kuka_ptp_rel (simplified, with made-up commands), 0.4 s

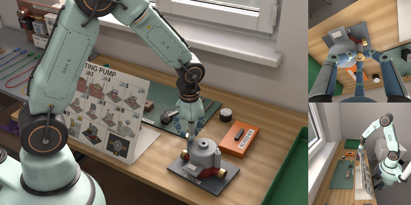R joints 34 19 120 7 35 -78, 330 -234 133, 0 0 -100, 79 61 0, 19, tips 0 -17 147, 16 9 146, -15 9 146. Torso joints 280. Base. Camera -443 -704 936, 63 50 -59, 58 -82 -7

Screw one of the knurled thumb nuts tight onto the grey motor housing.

PTP_REL {A1 -0.07, A2 0.01, A3 0.01, A4 -0.25, A5 -0.01, A6 47.43}
GRIP(4.4)
